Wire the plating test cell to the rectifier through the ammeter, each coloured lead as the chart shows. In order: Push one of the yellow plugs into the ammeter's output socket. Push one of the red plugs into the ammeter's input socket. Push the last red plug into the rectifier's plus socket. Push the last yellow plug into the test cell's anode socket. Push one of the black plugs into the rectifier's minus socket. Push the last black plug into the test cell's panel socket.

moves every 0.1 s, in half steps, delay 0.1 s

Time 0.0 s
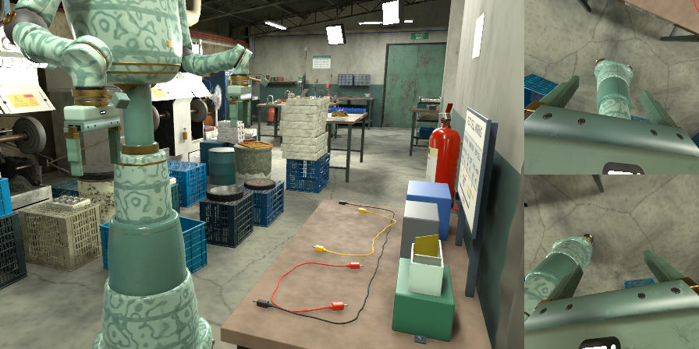C514 R410549458499600500472500404110e357475504 L478541600501600500471501404110e423486647

hold
Le513500515
Le536496538
Le555492553
Le562486554
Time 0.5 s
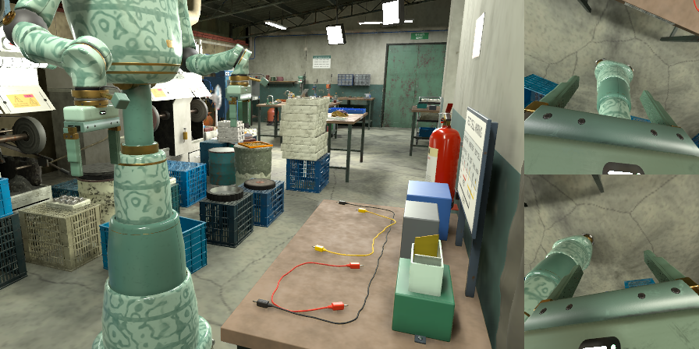C514 R410549458500600500472500404110e357475504 L478541599501600501471501404110e426486651

Le565482551
Le568476546
Le570470540
Le570464534
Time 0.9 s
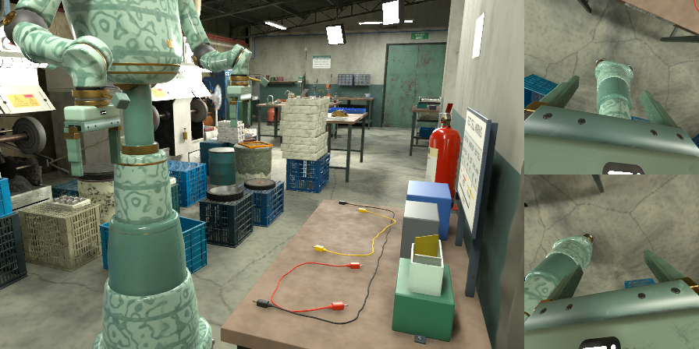C514 R410549458499600500472500404110e357475504 L478541599501600501471501404110e440482661

L499498502e560464524
Le534478514
hold
hold
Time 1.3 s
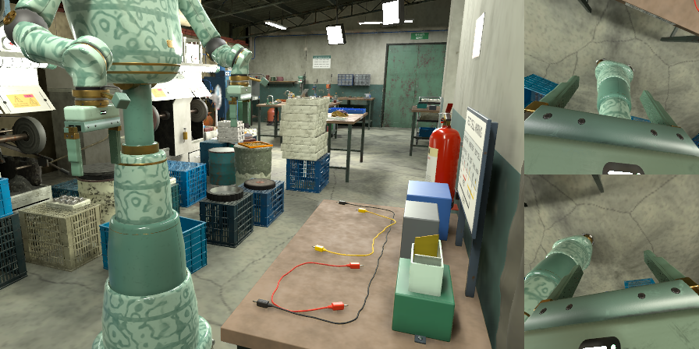C514 R410549458499600500472500404110e357475504 L478541600501600501471501404110e452476667

hold
hold
R499488502 L501492506
R499476502 L500482513
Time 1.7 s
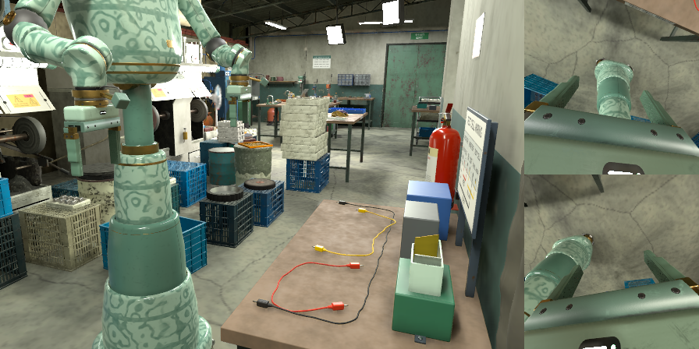C514 R410549458499600500472500404110e357475504 L478541600501600500471501404110e452476667

R500456500 L501468524
R500438500 L503454532
R500420500 L505440539
R499414502 L505432545
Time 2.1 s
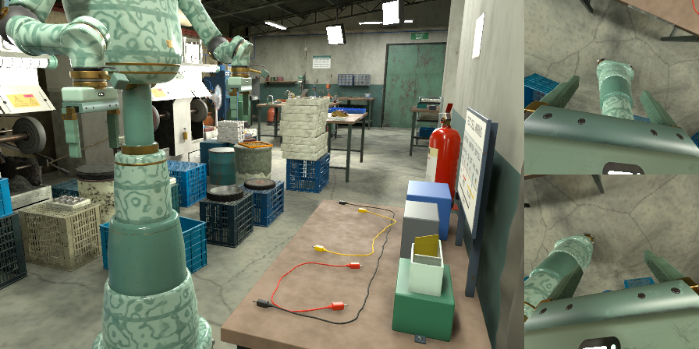C514 R410538458500600500472500404110e354473502 L478533605501600500471500404110e453474672

R500410500 L506430548
R500408500e484472472 L506430548
R500416500e487472472 L507436543
R500430500 L504446537
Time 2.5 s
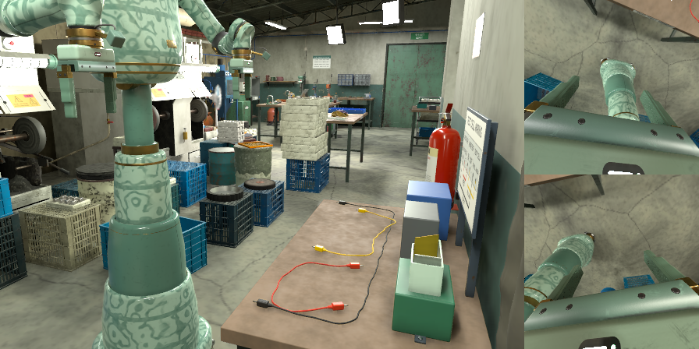C514 R410518458500600499472499404110e349468497 L480518615501600500471500404110e456468683

R500450500 L503460525
R500468500 L500474516
R500484500 L501490508
hold
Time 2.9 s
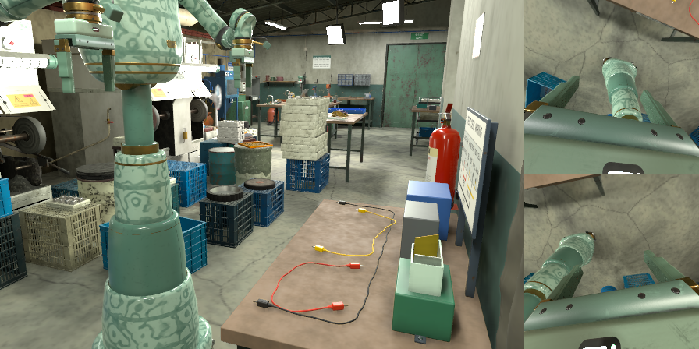C514 R410509458500600500472500404110e347463492 L480510620501600500471500404110e459463689

L500500500
hold
hold
B502501501
B505503503
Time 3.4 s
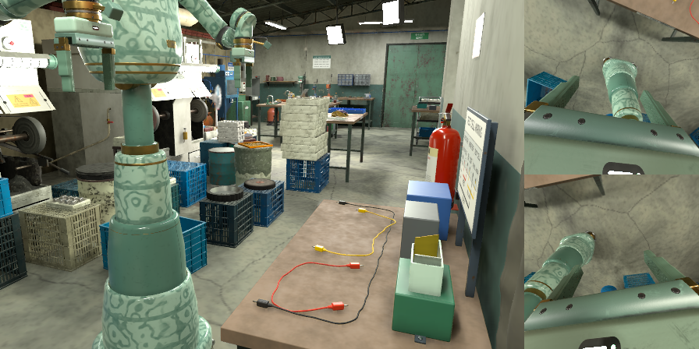C514 R410509458500600500472500404110e347462492 L480510620501600500471501404110e459463689

B509505506
B512506508
B515508510
L502500501 B519510512
